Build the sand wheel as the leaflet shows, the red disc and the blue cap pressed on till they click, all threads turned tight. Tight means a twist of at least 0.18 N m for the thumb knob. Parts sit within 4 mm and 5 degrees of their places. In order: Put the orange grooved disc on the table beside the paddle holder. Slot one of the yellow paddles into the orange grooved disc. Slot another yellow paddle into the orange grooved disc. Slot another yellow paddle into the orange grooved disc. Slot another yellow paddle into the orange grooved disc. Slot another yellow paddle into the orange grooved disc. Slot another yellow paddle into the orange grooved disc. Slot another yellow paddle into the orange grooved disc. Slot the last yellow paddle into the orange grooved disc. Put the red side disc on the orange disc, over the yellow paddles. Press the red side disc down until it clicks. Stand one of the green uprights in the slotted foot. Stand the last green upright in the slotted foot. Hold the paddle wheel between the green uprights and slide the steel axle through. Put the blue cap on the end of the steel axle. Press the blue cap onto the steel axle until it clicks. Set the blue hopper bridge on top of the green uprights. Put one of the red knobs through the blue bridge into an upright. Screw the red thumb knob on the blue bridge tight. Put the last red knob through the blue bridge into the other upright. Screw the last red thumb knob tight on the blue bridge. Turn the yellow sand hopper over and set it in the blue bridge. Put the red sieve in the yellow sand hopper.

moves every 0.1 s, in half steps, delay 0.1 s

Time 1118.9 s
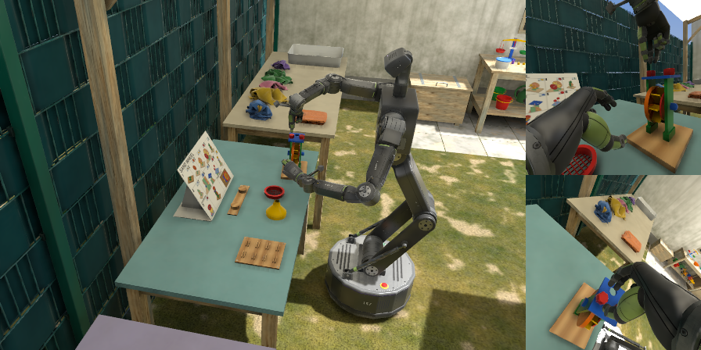C531 R548746793499600500506500600035t515522624i524572625m507572625r490540566l478539560e601692821 L545783745494560580569561460057t515488624i523416625m506416625r490460566l479461559e624757655

L464502390445512502500t500491499i500503500m500503499r500500499
L463502392443512503500t500498500i500503500m500503500r500500501
L463504394443512503500t500489499i499507500m500506499r500500499l500500499
L465504393445512502500t500502500i500501500m501500500r500500501l500500501
L467506399447512502500
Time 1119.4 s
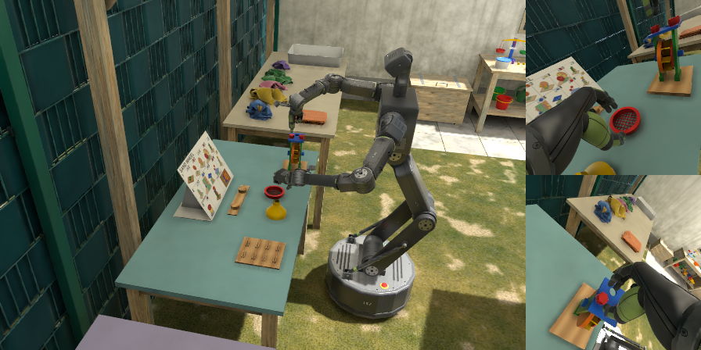C531 R548746794499600500506500600035t515522624i524572625m507572625r490540566l478539560e601692821 L535786713499592540561532428047t515483624i523421625m506421625r490460566l479461559e614732643

R505498503 L469504409451512503500m500498501
L477502431463508502500
L486502456475506500500
L495500481488504501500t500501500
hold
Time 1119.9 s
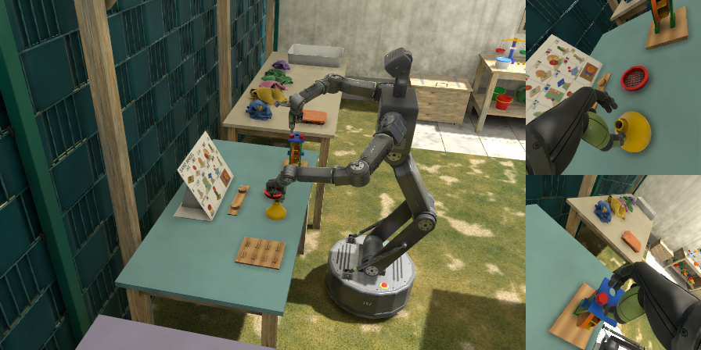C531 R548746794499600500506500600035t515522624i524572625m507572625r490540566l478539560e601692822 L527788689500600502554502416050t515485624i523421625m506420626r490460566l478461560e608725644

hold
hold
R502498501
hold
L503496503
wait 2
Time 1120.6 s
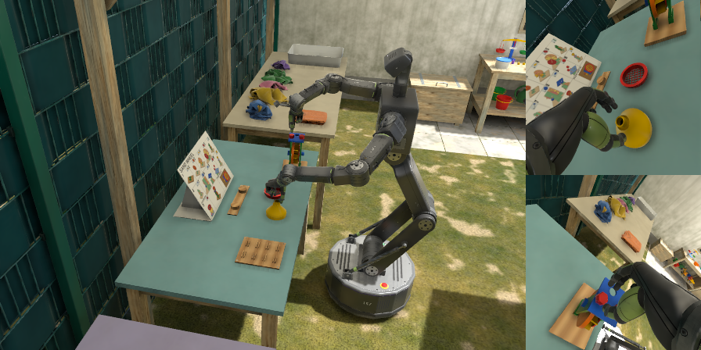C531 R548746794499600500506500600035t515522624i524572625m507572625r490540566l478539560e601692822 L527788689499600501554501416050t515486624i523421625m506420626r490460566l478461560e608725644

hold
L501508504
L499520504
L499532504
L499536502498500501500
L502532501
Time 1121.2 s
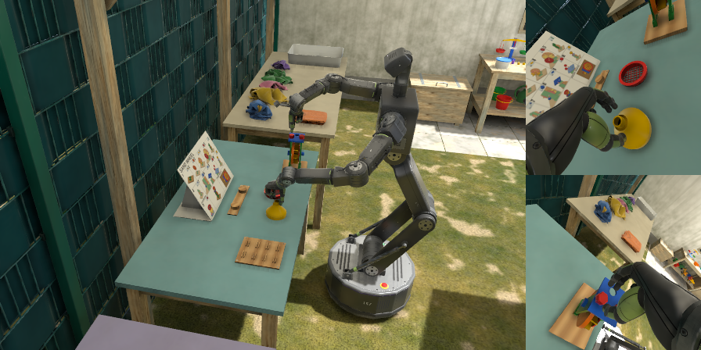C531 R548746794499600500506500600035t515522624i524572625m507572625r490540566l478539560e601692822 L526793689499600501554501416050t515486624i523421625m506420626r490460566l478461560e607727646

L503522503
L502508501
hold
hold
hold
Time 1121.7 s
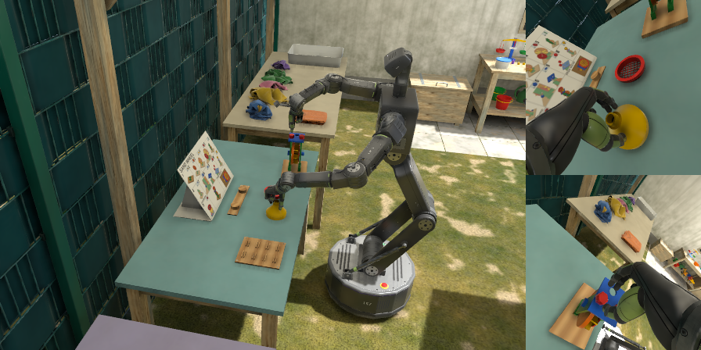C531 R548746794499600500506500600035t515522624i524572625m507572625r490540566l478539560e601692822 L526798689499600500554500416050t515486624i523421625m506420626r490460566l478461560e607730647

hold
Lt500495500i500505500m500505500
hold
Lt500495500i500505500m500506500
Lt500496500i500505500m500506500
Lt500496500i500505500m500506500
Li500505500m500506500
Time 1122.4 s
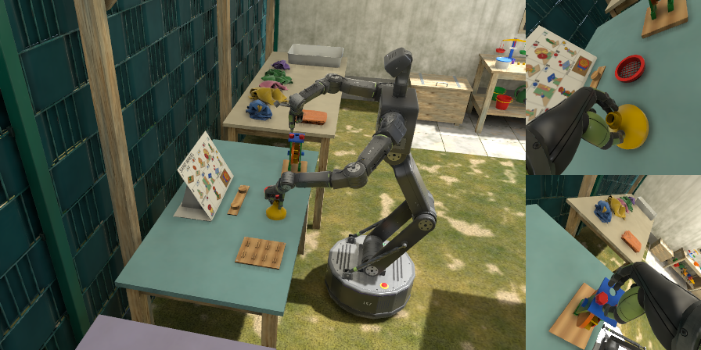C531 R548746794499600500506500600035t515522624i524572625m507572625r490540566l478539560e601692822 L526798689499600500554500416037t515480624i523428626m506428626r490460566l478461560e607730647

Lt500501500i500505500m500501500
Li500506500
Lt500499500i500501500m500502499
Lt500490499i500503499m500505499r500500499l501500499
Li500502499r500500497l501500498
Li500503499m500504499l500500497
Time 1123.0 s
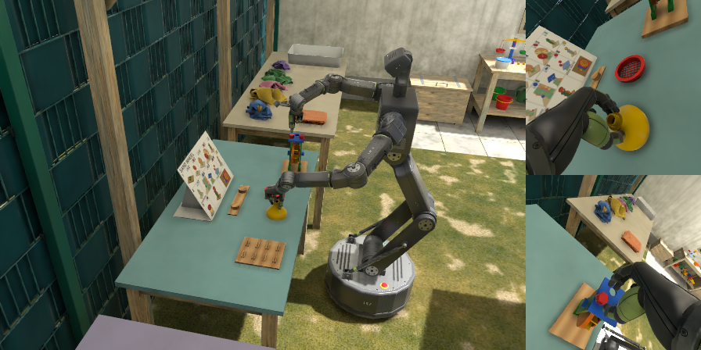C531 R548746794499600500506500600035t515522624i524572625m507572625r490540566l478539560e601692822 L526798689499600500554500416033t515480625i524432626m506432625r490460566l479461560e607730647

Lm500505498r500500497
Lm500506498r500499498l500500498
Lr500499498
L502494501t501492499m500505499
L502486501
L502468501
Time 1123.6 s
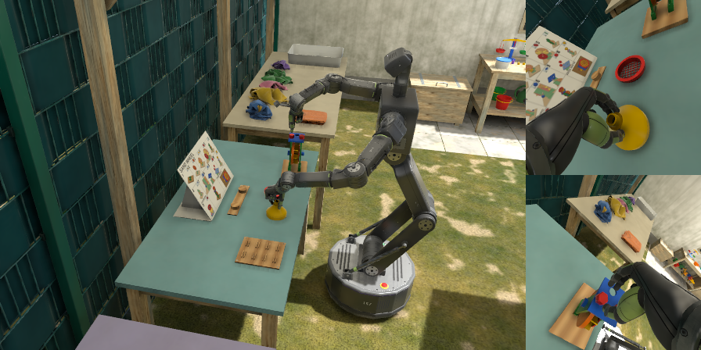C531 R548746794499600500506500600035t515522624i524572625m507572625r490540566l478539560e601692822 L526798689499600500554500416031t515479625i524433625m506432625r490459562l479461556e607730647

L502450501i499503500l500499499
L503438503t501490498i499506499m500505499r500500499
L503434503t501489498i499507499r500499498l500499498
L502444501t501488497i499507498m500507498
L502462501t501486497i499508498r500499498l501500498
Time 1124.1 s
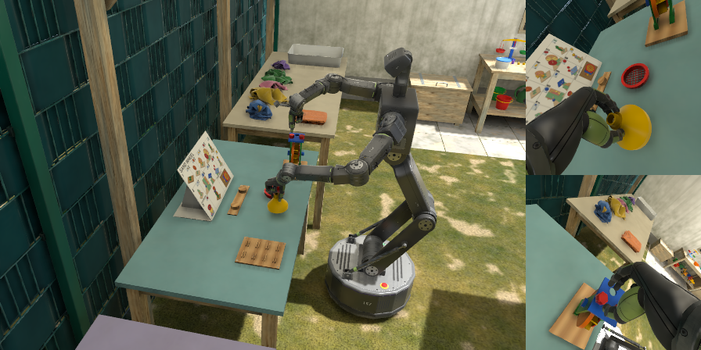C531 R548746794499600500506500600035t515522624i524572625m507572625r490540566l478539560e601692822 L526785690499600500554500416029t515477625i524433626m506434626r490459561l478460555e608724644

L502480501
Lt501484496i499508498m500508497r500499498l500499498
hold
Lt502482496i499509498r500499498
hold
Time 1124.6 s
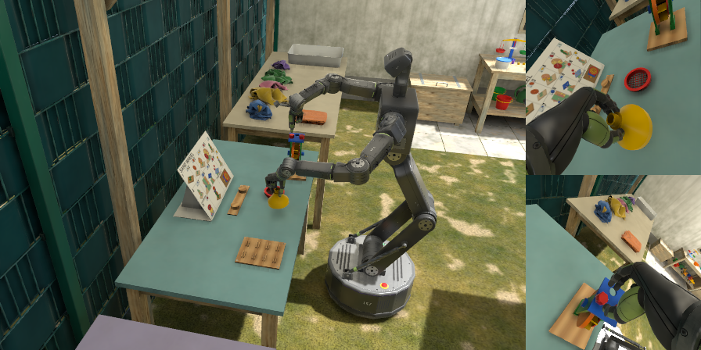C531 R548746794499600500506500600035t515522624i524572625m507572625r490540566l478539560e601692822 L526781689499600500554500416028t515477624i524434626m506435626r490457558l478459552e608723643

Rt500493501i500509500m500503500r500500501
Rt499474501i500529497m500519500r500501514l501499504
Rt498457493i498543490m499537494r497525542l499507530
Rt500453483i497545483m498545488r495565545l495541545
Rt499466482i497531484m497537485r495588521l489579524
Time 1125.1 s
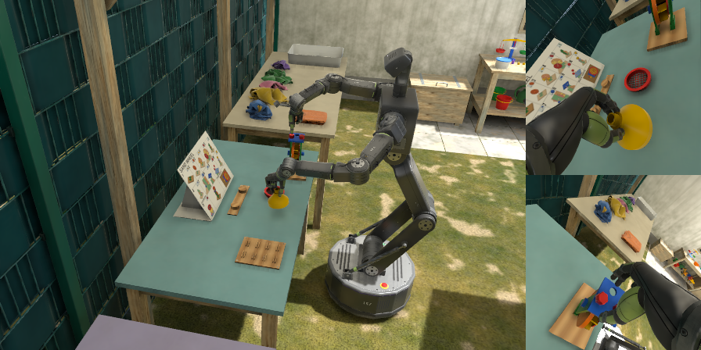C531 R548746794499600500506500600081t514498625i524599623m507591625r489542584l480537569e601692822 L526781689499600500554500416027t516476624i524433626m507434626r490457557l478458552e608723643

Rt500483488r500567497l491574498
Rt501494495m499511493l495544482
Rt502498497r502509495l501515487
R502498501499500502500t501503502i500494505m500495505r501495505l504497503 L503496503502500499500
R506494500495496505500t500511509i500488510m500488510r501489509l504492508e506488513 L507488512508500500500
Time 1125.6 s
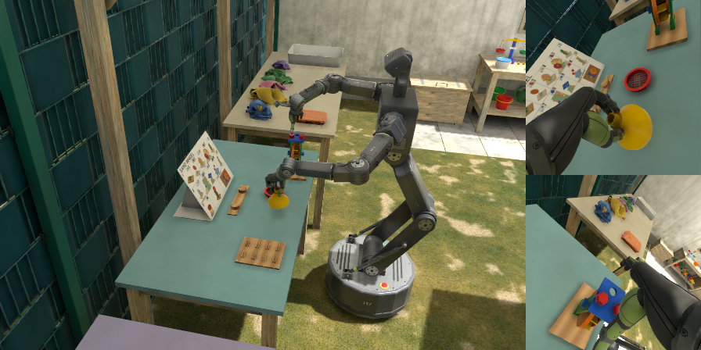C531 R548746794499600500506500600096t515464607i521630607m504629609r487629605l468621589e601692822 L526781689499600500554500416027t516476624i524433626m507434626r490457557l478458552e608723643

R509492502490490511500t500511509i500488510m500488510r501487510 L515476527516500500500
R513488503483480521500t500511508i500490508m500494504r500494504 L525460545530500502500
R517486502475474530500i500494504m500496503r500495503 L531448562542500503500
R519482501471470533500t500502502m500497501 L536440573551500503500i498511497m499509497r499500499l500500499
R516482500470468535500t500495496 L539436576556500501500
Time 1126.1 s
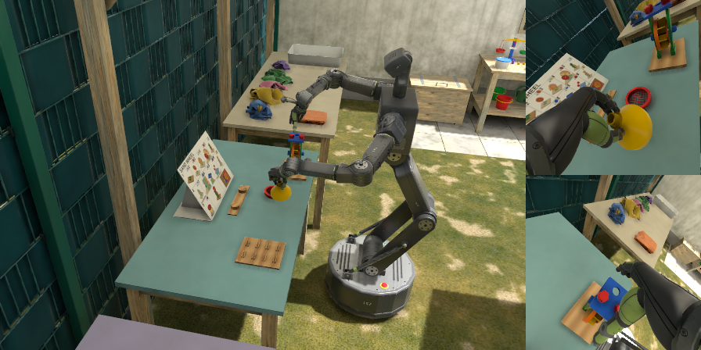C531 R550744793485598486491512599096t515478618i521615619m504617619r488617615l472613596e605689835 L531773699498598522553519418027t516476624i524433626m507434626r490457557l478458552e612723641

R516482498468468535500t500498498 L538438579556500501500t502480495i498512497m499510496
R518484497468468535500t500504501i500499500 L538440579556500501500t502477493i498513496m500510495
R516484500471468537500t500513505i500492503m500497501e553522583 L538440581556500501500t502476493m500511495
R516486500470466535500t500499500i500501500m500500501 L539440583556500501500m500510496
R516486500468466535500t500501500i500501500 L539440583556502501500
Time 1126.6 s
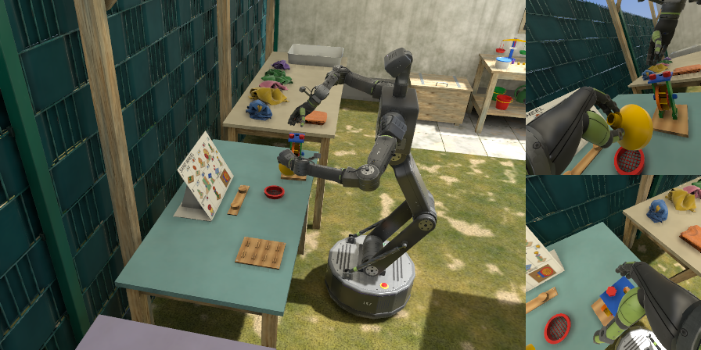C531 R553739791463580452455530584096t515481619i521612620m504614620r488615617l472613596e617693860 L540756723497574568552559438026t516476624i524434626m506436625r489457556l478458551e618729639

R514486498468468535500t500496499i500504498 L539440583556502501500e515590541
R514486498471468537500 L539440585558500501500e517602557
R512486499469468537500 L539444583556500501500e517604572
R512488497468466535500 L536446579552500503500
R512488497468466535500 L532450574548500502500
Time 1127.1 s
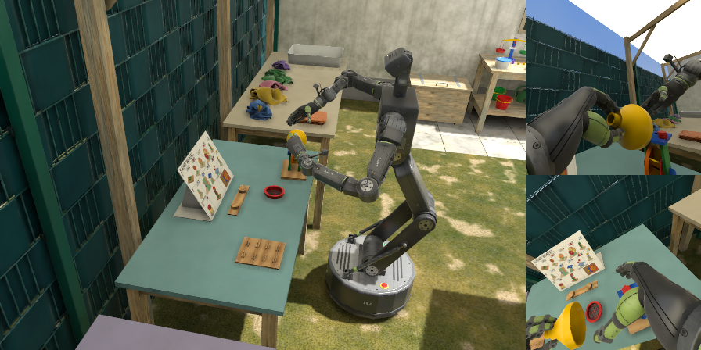C531 R556734789461548421422529556096t515480619i521614619m504615621r488615617l472613596e635705877 L551739746496529596551583477026t516476624i524434626m506436625r489457556l478458551e623752651

R510486497469468537500 L525462555536500503500
R509488495468468535500 L518474537523500502500
R511488493470468533500 L510486516513500501500
R508488492473472532500 Lt501483496i498510497m500506498
R506492492480480524500
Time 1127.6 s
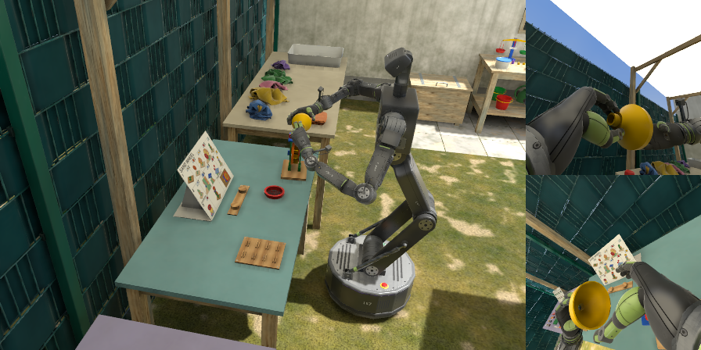C531 R559730787480512403403511522096t515479619i521614619m504615621r488615617l472613596e647720881 L556729760496500600550587502026t516476624i524434626m506436625r489457556l478458551e626767668

R505494495488486516500
R503494497494492508500
hold
R502498499
hold
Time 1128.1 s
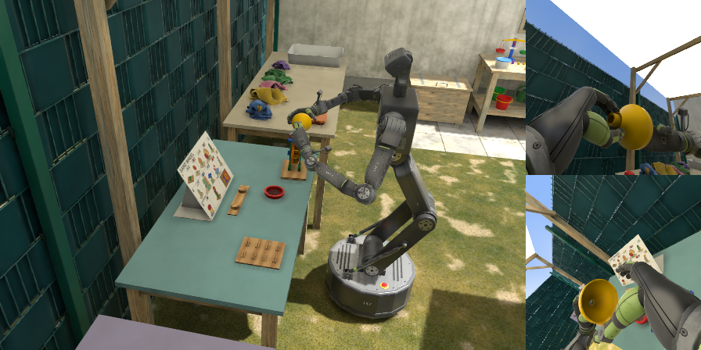C531 R560728786490500400400499510096t515479619i521614619m504615621r488615617l472613596e647727879 L556729759496500600550587502027t516477625i523434626m506436625r489457556l478458551e626767668

hold
hold
R501498498
R501498496 L501498498
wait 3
R502496491500502500500
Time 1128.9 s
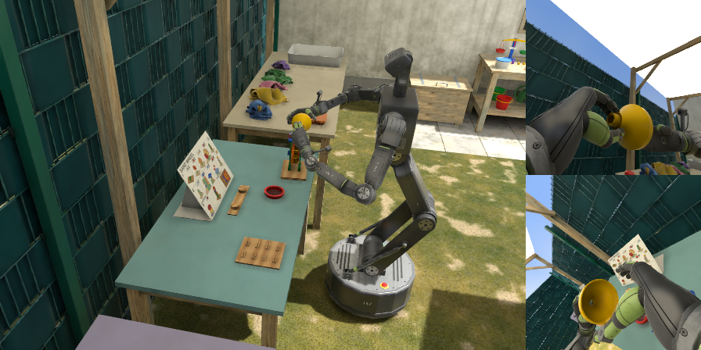C531 R560728786490500400400499510096t515479619i521614619m504615621r488615617l472613596e647728879 L556729759496500600550587502027t516477625i523434626m506436625r489457556l478458551e626767668

R501494481
R500492471500502500500
R500492463500504500500
R500494461
R499494467t500505503i500496503m500494503r500496503l500496503
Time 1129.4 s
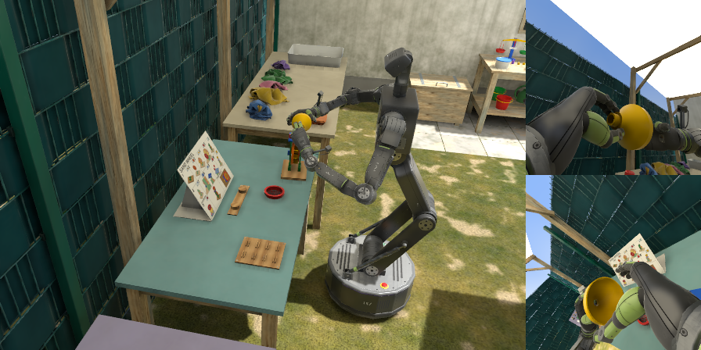C531 R559727779488500401401500512096t515479619i521614619m504615621r488615617l472613596e645731876 L556729759496500600550587502027t516477625i523434626m506436625r489457556l478458551e626767668

R500496477t500506503 L502498499
R500498485t500506503i500495503m500494503r500496503 Lt500483496i499510497
R502498491t500506502i500493503m500495502r500495503l500493505
Rt500504502i500494503m500495502r500494502
Rm500495501r500494501
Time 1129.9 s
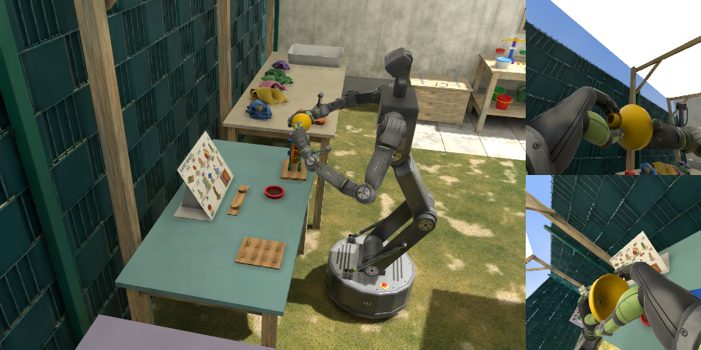C531 R559727774488500401401500512096t515487622i521607623m504607625r488609621l472606601e641735873 L556729759496500600550587502027t514477624i524434626m506436625r489457556l478458551e626767668

Rt500503501i500497501m500495500r500495500l500498501
Rt500504501i500497501m500496500r500495500l500499501
Rt500499500i500495501m500501500r500495500
Rt500502500i500496501m500499500r500494500l500503498
Rt500511503i500493502m500496500l500499501
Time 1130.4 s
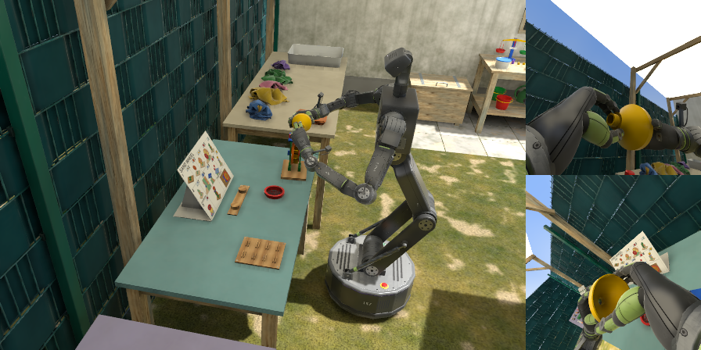C531 R559727774488500401401500512096t515488623i521602625m504603625r488600621l472601604e641735873 L556729759496500600550587502027t514477624i524434626m506436625r489457556l478458551e626767668

Rt501522504i500490502m500493500l500498501
Rt500524504i500488503r500496501l500498501
Rt500526504i499486502m500491500l500501500 Lt503483496
Ri499485501
Lt502487497i499507498m500504498
Rt499525504l500498501 Lt500496499i500503499m500502499
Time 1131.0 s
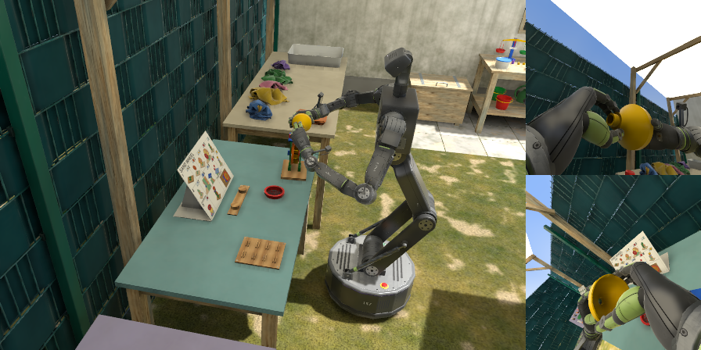C531 R559727774488500401401500512094t516491624i521599626m504601625r488598622l472601604e641735873 L556729759496500600550587502027t515477624i524434626m506436625r489457556l478458551e626767668

Lt500501500i500499500m500499500
Lt500503500i500497500m500497500
Ri500488502r500497500l500498501 Lt500505500i500495500m500495500
Lt500510500i499489500m500487500r500501502l501502502
Lt501508500i500491500m500489500r500502506l501503503
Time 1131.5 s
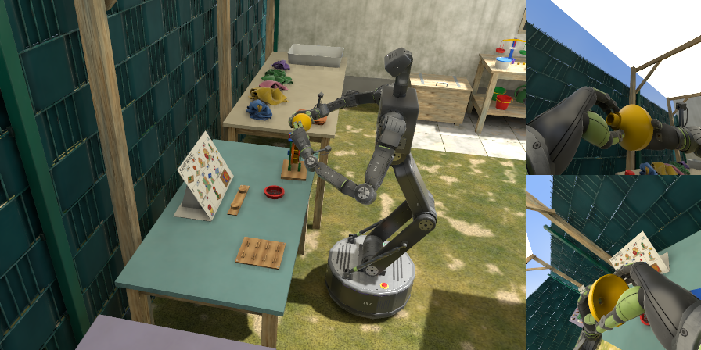C531 R559727774488500401401500512094t515490624i521599625m504601625r488597622l473597606e641734873 L556729759496500600550587502033t514480624i524431626m506432625r489457556l478458551e626767668

Lt501502500i500495500m500493500r500501504l501502505
Lr500501503
Lt500497500r500500502
Lm500501500l500500502
Lr500500502
Lr500500502l501500502
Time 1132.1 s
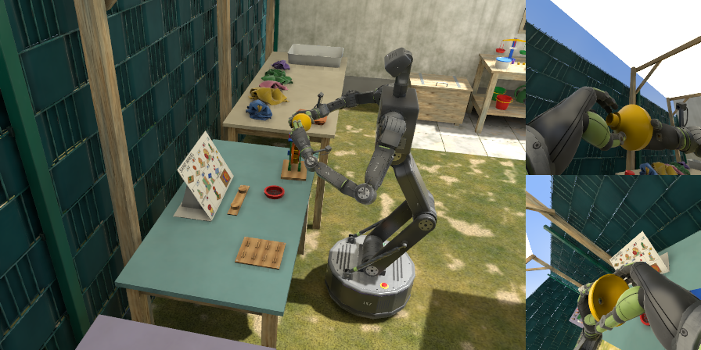C531 R559727774488500401401500512094t515491624i521599625m504601625r487598621l473596607e641735873 L556729759496500600550587502046t515484624i524422626m506422625r490459563l478461557e626767668

L502498493r500500502l501500502
L504498482r500500502
L504498462l500500501
L503498443
L504498439r500501501
Rt499525504i499487502m501491501r501496501l500499501 L504498445
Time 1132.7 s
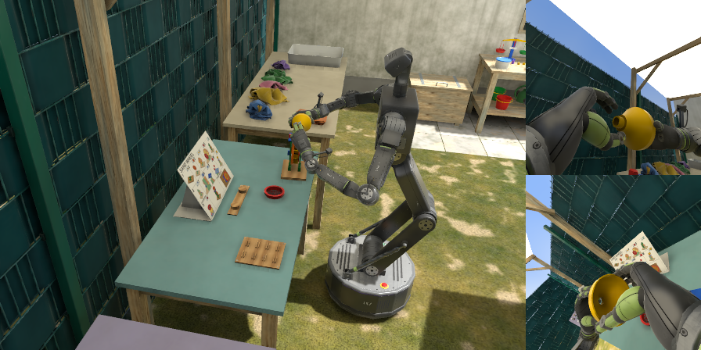C531 R559727774488500401401500512094t515491624i521599625m504601625r487598621l473596607e641735873 L556729751496500600550587502046t515484624i524422626m506423625r490459565l478461559e629765663

L502498468
L502498491
hold
hold
hold
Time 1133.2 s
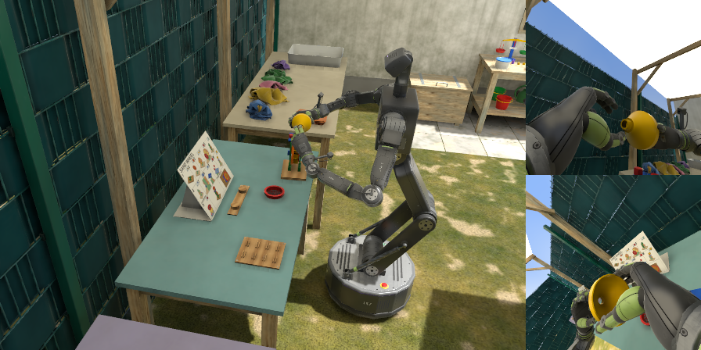C531 R559727774488500401401500512094t515491624i521599625m504601625r488598622l473595607e641735873 L556729744496500600550587502046t515484624i524422626m506423625r490460566l478461559e631763658

hold
R501492510507496504500
R497486521515490508500
R493476535521482517500
R490470546529476521500e485380523
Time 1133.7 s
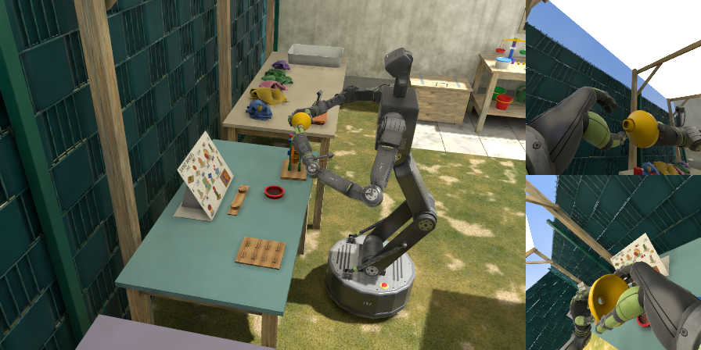C531 R558726777493507400400494507094t514491624i521599625m504601625r488598622l473595607e640728875 L556729744496500600550587502046t515484624i524422626m506423625r490460566l478461559e631763658

R488464557535472524500e490372515
R491464560540468526500e490384503 Le498500501
R491464558541468528500
R493470552541468528500
R497484536540466526500
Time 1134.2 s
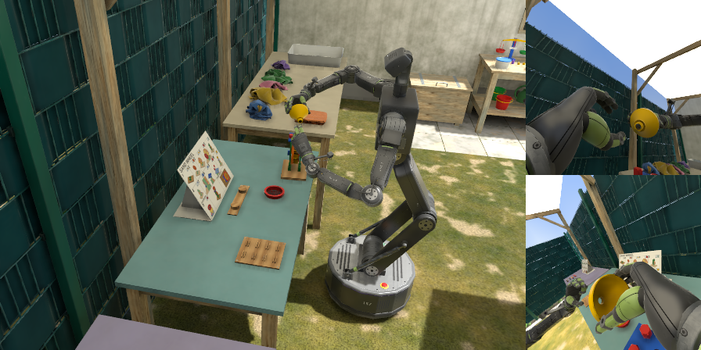C531 R556719793514541410407474474094t514491624i521599625m504601625r488598622l472595607e637698878 L556729744496500600550587502046t515484624i524422626m506423625r490460566l478461559e631763658

R500496523540466526500
R503508512541466528500
R505514505541466528500t501524504i498487502m501490501r500497500
R509516502542468526500
R509516504542468526500
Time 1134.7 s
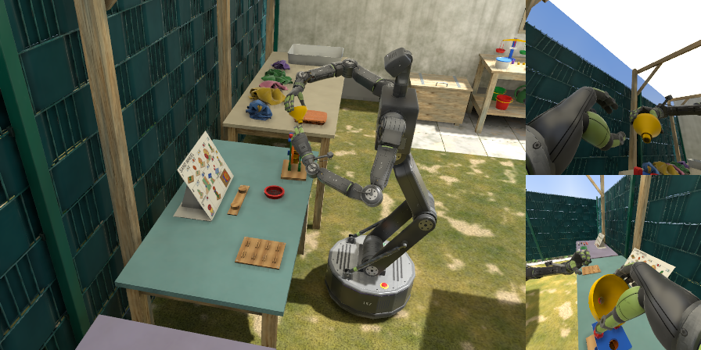C531 R556722799523576439429470436094t515491624i521599625m504601625r488598622l472595607e631687872 L556729744496500600550587502046t515484624i524422626m506423625r490460566l478461559e631763658

R509518504540466526500
R509520502540466526500
R509518502540468526500
R511520503540468526500
R511522503538468525500t499524504r501496500
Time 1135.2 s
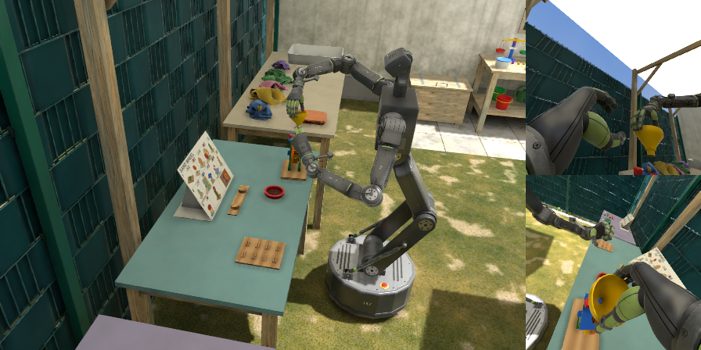C531 R557728802514597480459487410094t516491624i520599625m504601625r488598621l472595607e626679865 L556729744496500600550587502046t515484624i524422626m506423625r490460566l478461559e631763658

R511526501533472522500
R509532502523480517500
R505536503513490511500
R502532501505496505500
R504522501
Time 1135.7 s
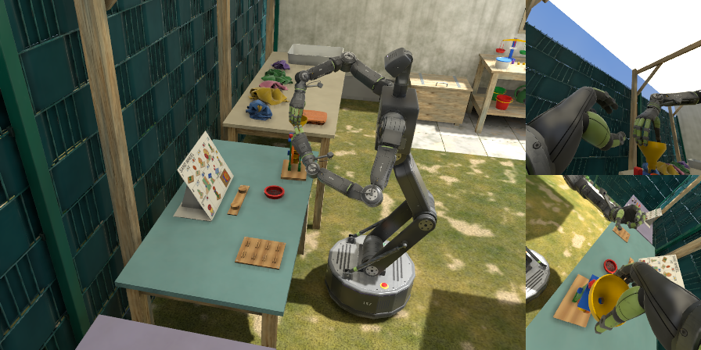C531 R559737803500600504478504402094t515490624i521599625m504601625r488597621l472595607e625675862 L556729744496500600550587502046t515484624i524422626m506423625r490460566l478461559e631763658

R504510501
hold
R502498499t498524504r501496501
hold
hold
R500502500
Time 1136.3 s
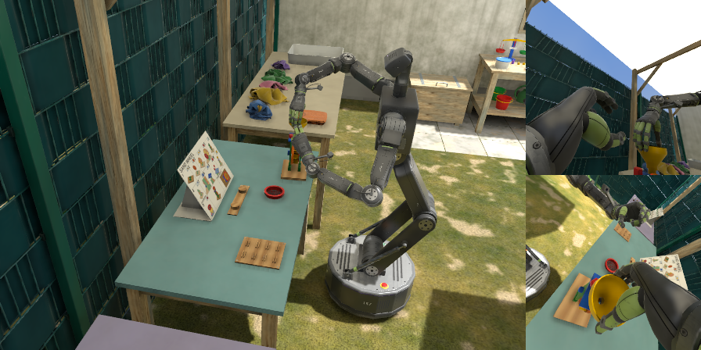C531 R559740803500600504479504402094t514490624i521599625m504601625r488597622l472595607e625677862 L556729744496500600550587502046t515484624i524422626m506423625r490460566l478461559e631763658

R500510500
hold
hold
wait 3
R502498501
R503498503
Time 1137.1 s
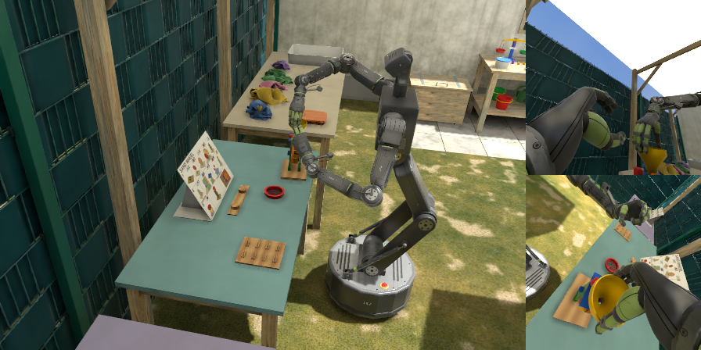C531 R558741803500600504479504402094t514490624i521599625m504601625r488597622l472595607e624677862 L556729744496500600550587502046t515484624i524422626m506423625r490460566l478461559e631763658

hold
hold
hold
R504500501
R504502501
R502504501
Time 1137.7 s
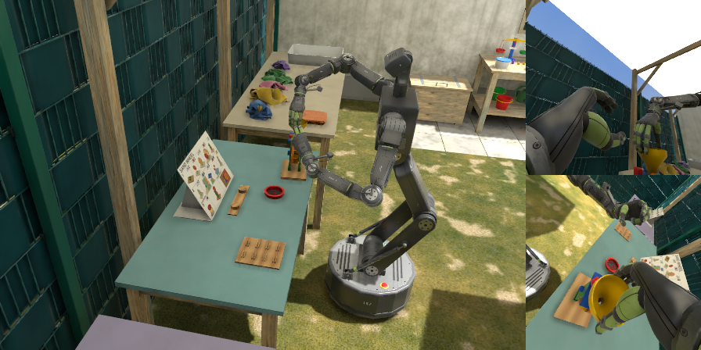C531 R558742803500600504479504402094t514490624i521599625m504601625r488597622l472595607e624677862 L556729744496500600550587502046t515484624i524422626m506423625r490460566l478461559e631763658

R502506501499500502500
R502504501t500524504i499488502r500497500
R502502501500500500500
hold
hold
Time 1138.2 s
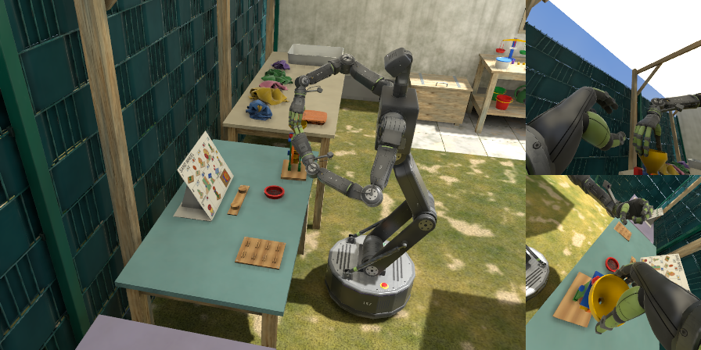C531 R558743803499600503478503402094t515491624i521599625m504601625r488598621l472595607e624678863 L556729744496500600550587502046t515484624i524422626m506423625r490460566l478461559e631763658

hold
hold
hold
hold
hold
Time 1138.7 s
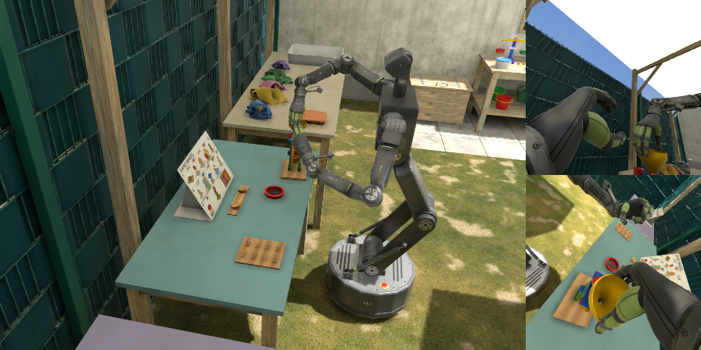C531 R558743803499600504478503402094t515491624i521599625m504601625r488598621l472595607e624678863 L556729744496500600550587502046t515484624i524422626m506423625r490460566l478461559e631763658

hold
R504502501
R504508501
R502510501
R502510501
hold
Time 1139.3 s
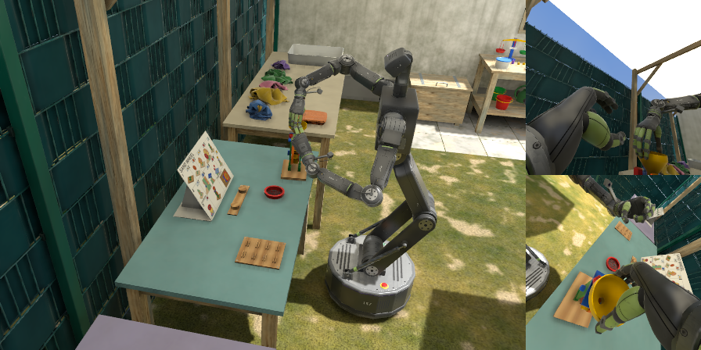C531 R558745803499600503478503402094t515491624i521599625m504601625r488598621l472595607e624679863 L556729744496500600550587502046t515484624i524422626m506423625r490460566l478461559e631763658

hold
hold
hold
hold
Lt500506501i500492499m500496500r500500501
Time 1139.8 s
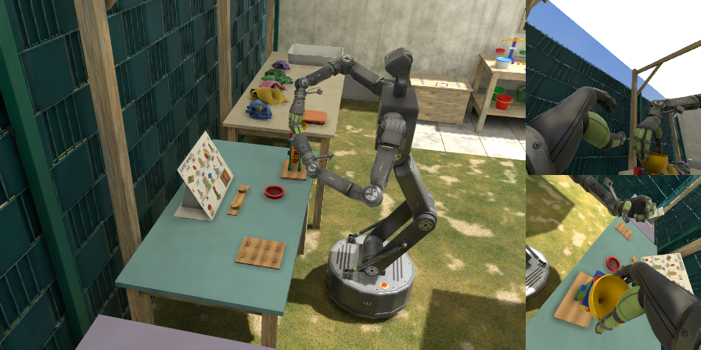C531 R558746803499600503478503402094t515491624i521599625m504601625r488598621l472595607e624679863 L556729744496500600550587502046t515484624i524422626m506423625r490460566l478461559e631763658

Lt499523499i499474495m500482498r500498514l501501505
Lt498539493i498461490m499466494r497475542l499493530
Lt500542484i497458483m498460488r495435545l494459545
Lt499531483i498472485m498466485r495413521l488422525
Lt499515488m499480489r500434497l490425498
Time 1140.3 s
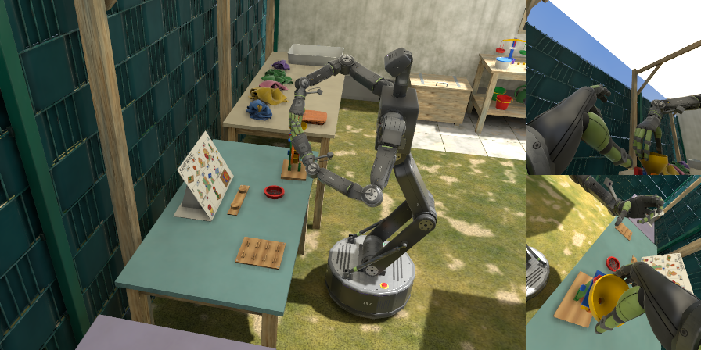C531 R558746803499600503478503402094t515491624i521599625m504601625r488598621l472595607e624679863 L556729744496500600550587502096t514526616i522378613m505385617r486420615l475441601e631763658

Lt501506493m500490493r503469489l496453479
Lr503491495l501483485
Lt502501499r501496498l502494493
Lr500498499
hold
